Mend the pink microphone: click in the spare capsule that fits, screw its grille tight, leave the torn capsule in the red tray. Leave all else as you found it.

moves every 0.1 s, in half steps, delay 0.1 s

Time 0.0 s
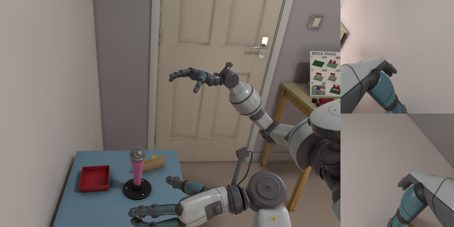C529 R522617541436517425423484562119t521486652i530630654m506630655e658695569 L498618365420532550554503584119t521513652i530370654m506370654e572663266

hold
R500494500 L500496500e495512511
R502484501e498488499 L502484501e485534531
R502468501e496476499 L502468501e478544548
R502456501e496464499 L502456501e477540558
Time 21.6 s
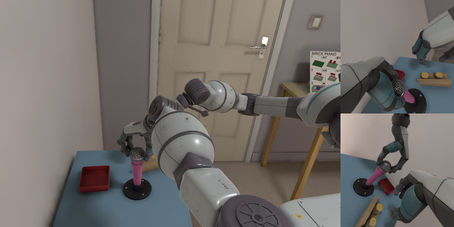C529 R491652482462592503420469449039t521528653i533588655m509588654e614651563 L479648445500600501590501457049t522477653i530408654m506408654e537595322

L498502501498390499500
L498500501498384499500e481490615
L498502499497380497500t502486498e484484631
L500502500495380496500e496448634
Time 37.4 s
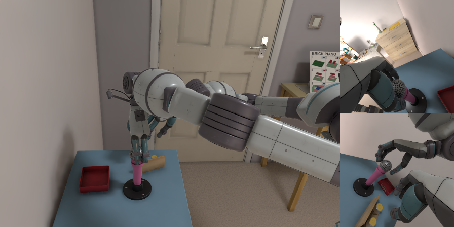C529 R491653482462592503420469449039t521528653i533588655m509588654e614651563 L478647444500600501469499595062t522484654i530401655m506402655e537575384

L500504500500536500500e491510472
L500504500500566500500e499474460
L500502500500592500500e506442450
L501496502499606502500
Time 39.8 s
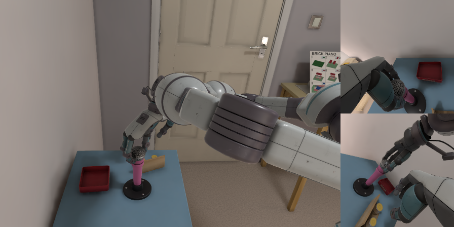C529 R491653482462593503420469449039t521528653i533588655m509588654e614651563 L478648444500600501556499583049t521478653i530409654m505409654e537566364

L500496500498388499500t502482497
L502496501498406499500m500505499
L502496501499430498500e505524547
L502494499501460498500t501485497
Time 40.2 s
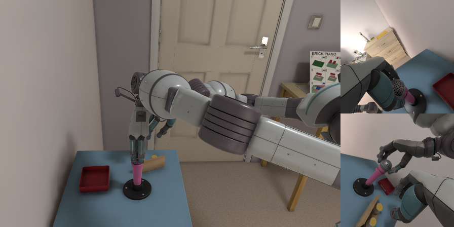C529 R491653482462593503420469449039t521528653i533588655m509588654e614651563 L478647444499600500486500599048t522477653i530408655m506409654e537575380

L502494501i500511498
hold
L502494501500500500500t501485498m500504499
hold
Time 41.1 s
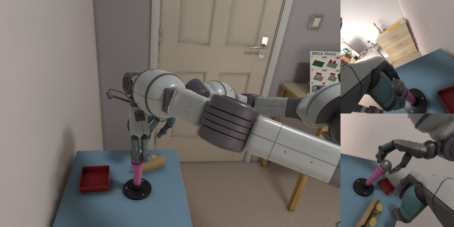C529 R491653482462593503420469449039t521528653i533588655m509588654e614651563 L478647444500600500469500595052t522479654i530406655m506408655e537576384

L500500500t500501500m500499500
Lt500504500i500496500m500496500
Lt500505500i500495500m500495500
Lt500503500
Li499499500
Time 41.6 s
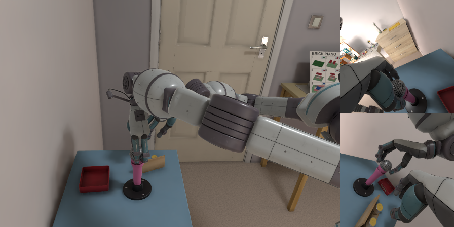C529 R491653482462593503420469449039t521528653i533588655m509588654e614651563 L478647444500600500469500595059t522482654i530403655m505404655e537576384

L500500500500506500500t500499500
L500502500500524500500e496504480
L500504500500550500500
L499504502500580500500e505454456
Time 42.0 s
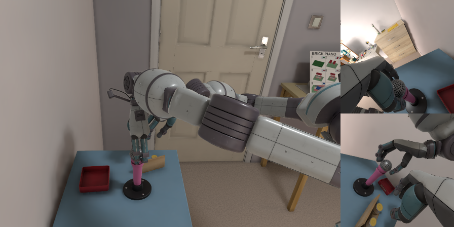C529 R491653482462592503420469449039t521528653i533588655m509588654e614651563 L478647444500600500475500597061t522483654i530402655m505402655e537576383

L499500502499600502500
L502498501499610502500e508438423
L502502499500612500500e500468400
L500500500502612501500
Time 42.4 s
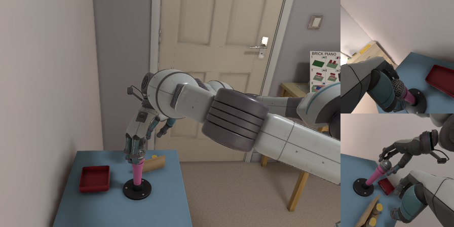C529 R492652482462592503420469449039t521528653i533588655m509588654e614651563 L478648445500600499537500593060t522483654i529402655m505402655e538567372

L500500500502610499500e503484384
L500498500502610501500
L502498501502612501500t500497500i500503500m500503500e510498380
L504500501504612499500t500495500i500506500m500505500
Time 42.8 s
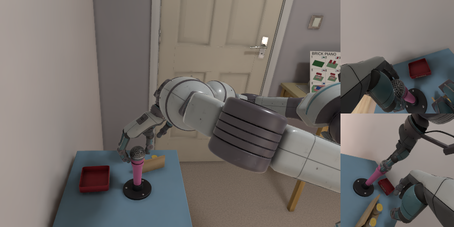C529 R491652482462592503420469449039t521528653i533588655m509588654e614651563 L478647445500600499592500540060t522483654i529402655m505402655e538563351

L502500499504602499500t500495500m500505500e511522393
L499498498504580499500t500495500i500505500m500504500
L499500498502546499500t500497499m500501499
L500500500502502499500t500488498i500508499m500503499
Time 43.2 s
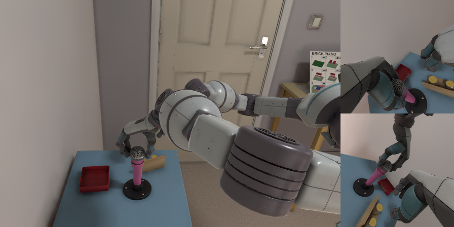C529 R491652482462592503420469449039t521528653i533588655m509588654e614651563 L479647445499600499596500472051t522478654i529407655m505407655e540566331

L499500502502458501500t500480496i500513497m500506498e497486530
L498500501502420501500t500481497
L498500501500398500500m501507499e491474600
L496500499500388500500t501484497i500511498m501506499
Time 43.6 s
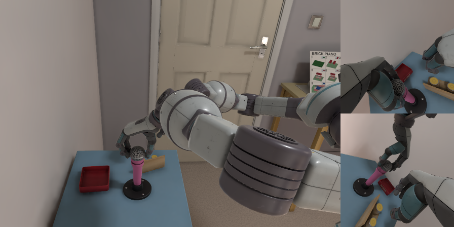C529 R491652482462592503420469449039t521528653i533588655m509588654e614651563 L479647445500600500600500492048t521477653i530409655m505408654e540565335

L498500499498388499500t501486498i500510499m500505500e493490623
L498500499498388499500t501488498i499508498m500504499
L498500499496388499500t502485498i499510498e495520617
L501500498498386499500t502486498i499509498
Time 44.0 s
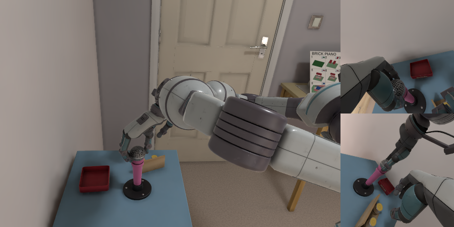C529 R491652482462593503420469449039t521528653i533588655m509588654e614651563 L478647445500600501578499563048t521477653i530409655m506408654e538564357

L501500498498386499500t502484497i500510498m500505499e497538601
L501498498499386498500e500542592
L502496499499396498500
L502496499498418499500i499511498e500534556
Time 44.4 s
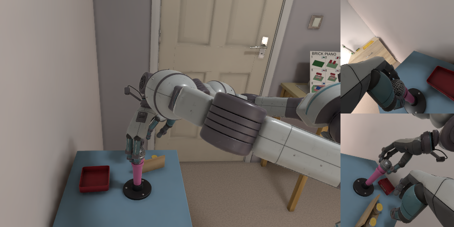C529 R491653482462593503420469449039t521528653i533588655m509588654e614651563 L478647444500600501510499599048t522477653i530409654m505409654e537571376

L501496498498446499500e505512539
L500498500498474499500
hold
hold
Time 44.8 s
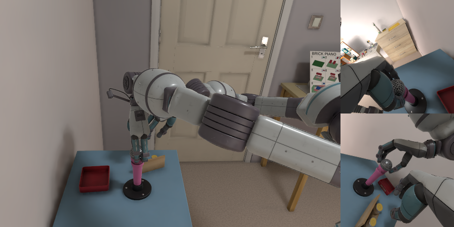C529 R491653482462593503420469449039t521528653i533588655m509588654e614651563 L478647444500600500469500595048t522477653i530408654m505408654e537575384

hold
L501480498e506480502
L501462498500502500500e510466501
L498448493501510502500e506464485
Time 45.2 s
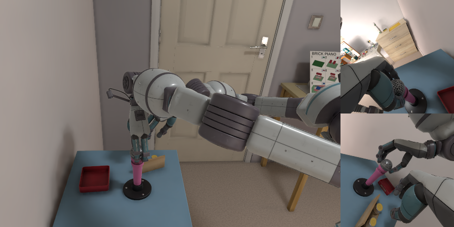C529 R491653482462593503420469449039t521528653i533588655m509588654e614651563 L478646444500600500469500595048t522477653i530409654m505409654e538574384

L497456489503520505500e503468468
L493466481504530507500e506452458
L490478478503536509500e513440456
L488484476501540511500
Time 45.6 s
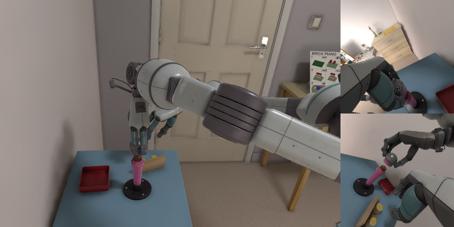C529 R491653482462593503420469449039t521528653i533588655m509588654e614651563 L477637442497600502481498598048t522477653i530409654m505409654e539566379

L491490474501540511500
L490488476500540513500
L491490474500538513500
L490492476499538512500e510468445
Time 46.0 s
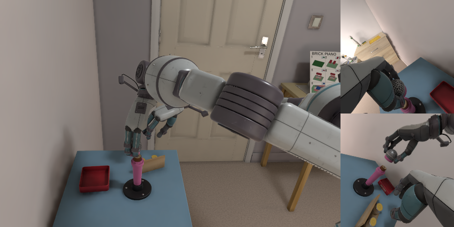C529 R491652482462592503420469449039t521528653i533588655m509588654e614651563 L475634437490599504509497600048t522477653i530409654m505409654e541557369

L490498476499538512500e510472445
L490502478499540512500e510476445
L491512474499538512500e501500434
L488514476498538514500e494518429
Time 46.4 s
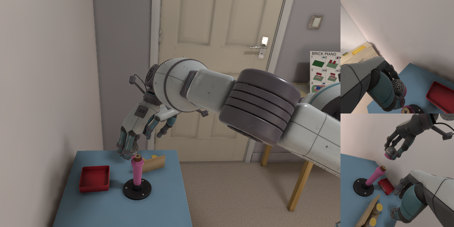C529 R492653482462592503420469449039t521528653i533588655m509588654e614651563 L473634433483598507536500593048t522477653i530409654m505409654e543552358

L488522476496538513500
L491528474495538515500
L492534477495538515500
L492538477494538515500
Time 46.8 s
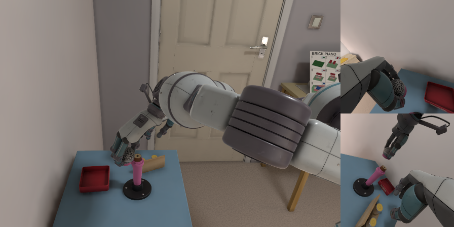C529 R491653482462593503420469449039t521528653i533588655m509588654e614651563 L470638428476597509559507580048t522477653i530409654m505409654e542554345

R499498498 L490544476494538515500
R494490486499500496500 L489552474494536515500e503514453
R486478471499500489500 L487558473494536515500e502520451
R475462451499498483500 L489562474492536514500e494550442
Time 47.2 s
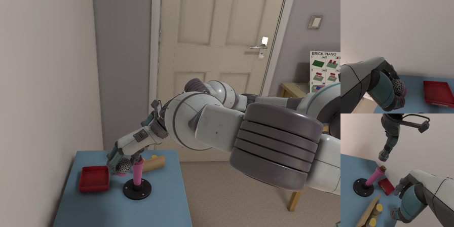C529 R491652481463593502420469449039t521528653i533588655m509588654e612651562 L468646424469594512577517562048t522477653i530409654m505409654e543557335

R466450432499498477500 L489566474491536516500e491564437
R460448415500500473500 L487570473491536516500
R458450410498500470500 L486566475491536516500e499560441
R460464409498500470500 L491566474491536516500e499576439
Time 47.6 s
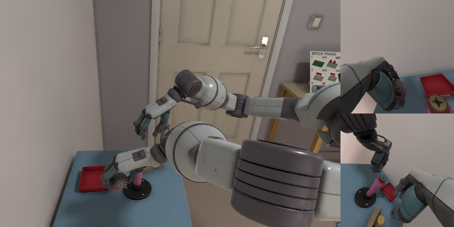C529 R486643468477597501417481448039t521528653i533588655m509588654e593648552 L466659419463592514587530539048t522477653i530409654m505409654e542567324

R461474413498498472500 L492562477491532516500e502580438
R467484428499500477500 L493548481492526512500e503572447
R475490449499500483500 L493536488495518509500e504558459
R488492476 L494516492498510506500t502483497
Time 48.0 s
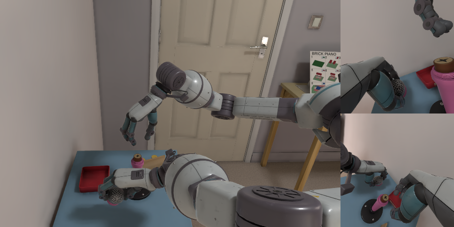C529 R479638451497600500415497448039t521528653i533588655m509588654e572642535 L464671414458589516590540516048t522477653i530409654m505409654e542581313

hold
L498494501501500502500
R501498502500500500500
hold
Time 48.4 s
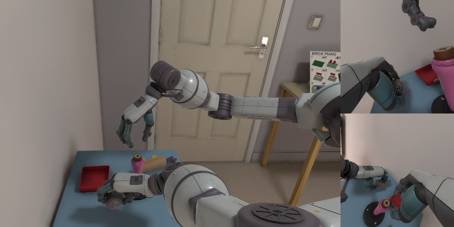C529 R478637448500600500415500448039t521528653i533588655m509588654e569640532 L463673414456588518590543512048t522477653i530408654m505409654e543584310

hold
hold
R503518490t500503500i500498500m500498500
R505536483i500499500m500499500
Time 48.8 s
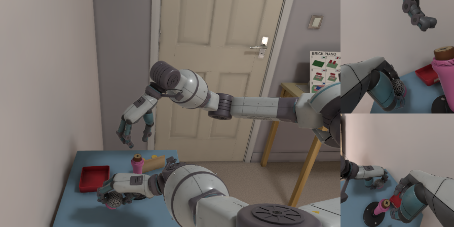C529 R478637448501600500415500448039t521528653i533588655m509588654e569640531 L463673414456588518590543512048t522477653i530408654m505409654e543585310

R507552477t501509498i500496499m500496499
R506552479t500503500i500497500m500498500
R504548487i500499500m500499500
R502538494t500506499i500497500m500497499
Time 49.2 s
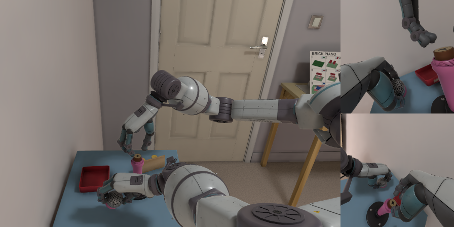C529 R479646444501600500415501448029t522535653i533584654m509584654e570645530 L463673414456588518590543512048t522477653i530408654m505409654e543585310

R502524501t499500500i500499500m500499500
Rt500502500
Rt500508498i500496499m500497499
Rt501516496i499492498m500492498
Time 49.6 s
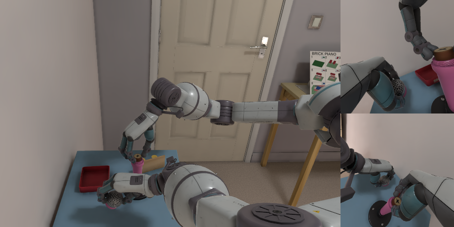C529 R479651443500600500415500448027t522536653i533583654m509583654e572648531 L463673414456588518590543512048t522477653i530408654m505409654e543585310

Rt500497501i500500501m500500501
Rt500502500i500500501m500500501
Rt502515495i499494498m500494497
Rt503529489i498487495m499487494
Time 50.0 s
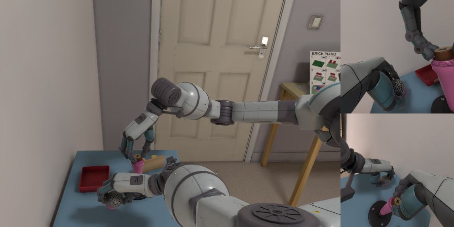C529 R479651443500600500415500448024t522537653i533581655m509582654e572648531 L463673414456588518590543512048t522477653i530408654m505409654e543585310

Rt503531488i498486495m499486494
Ri498486496m499486495
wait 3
R498498499 Lt500484497m501506499
hold
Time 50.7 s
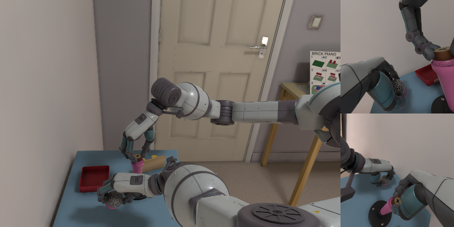C529 R479651443500600500415500448018t522540652i533579654m508579653e572648531 L463673414456588518590543512048t522477653i530408654m505409654e543585310

R498496499
R498492499
R498488499
R498484499
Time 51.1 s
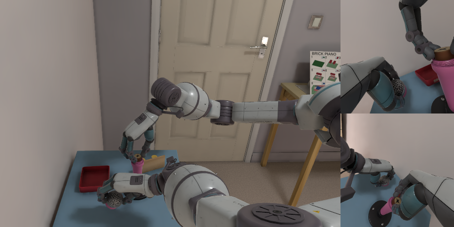C529 R479651443501600500415500448018t522540652i533579654m508579653e572648531 L463673414456588518590543512048t522477653i530409654m506409654e543585310

R500482500
R502480501
R502474499
R502470499
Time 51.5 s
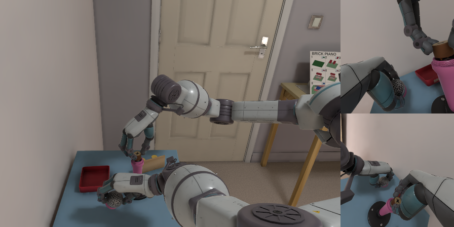C529 R479648443501600500415500448018t522541652i533579654m508580653e571646530 L463673414456588518590543512048t522477653i530409654m506409654e543585310

R502472499
R502480501
R500490500
R500496500
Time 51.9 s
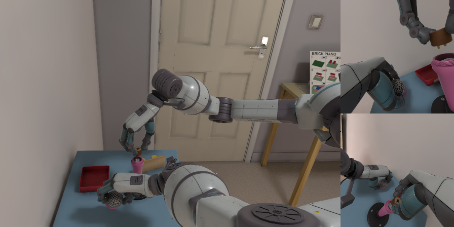C529 R480642443500600500415500448018t522541652i533579654m508580653e569644530 L463673414456588518590543512048t522477653i530409654m506409654e543585310

hold
hold
R487504502499496504500
R469510506500490508500e501500504 Lt502484497
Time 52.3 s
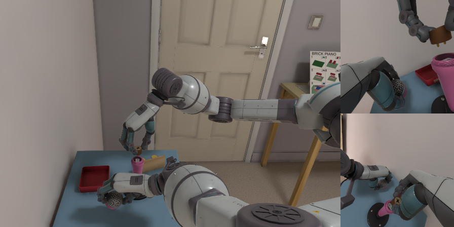C529 R480642443500600500415500448018t522541652i533579654m508580653e569643530 L463673414456588518590543512048t522477653i530409654m506409654e543585310

R449520512500480513500
R433526516501474517500
R422536517501472519500
R416544517502470521500
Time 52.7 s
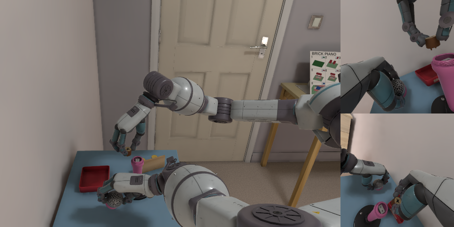C529 R468646445491600499423493436018t522541652i533579654m508580653e569644530 L463673414456588518590543512048t522477653i530409654m506409654e543585310

R418556517504470522500
R420566516506472523500
R427578516506474521500
R431582515504476520500
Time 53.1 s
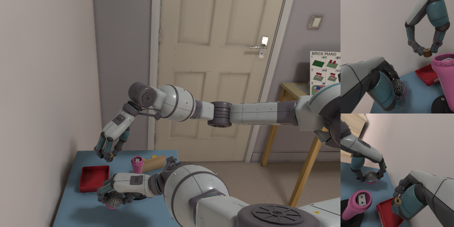C529 R451657448477597499439485422018t522541652i533579654m508580653e567648525 L463673414456588518590543512048t522477653i530409654m506409654e543585310

R435582514505478518500
R442576512505480518500
R453562509506484514500
R467544507505488510500
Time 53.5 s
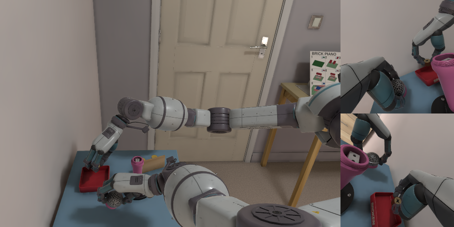C529 R438673451466594498454482413018t522541652i533579654m508580653e566652519 L463673414456588518590543512048t522477653i530409654m506409654e543585310

R482520503
hold
R500500500499500502500
R502500501
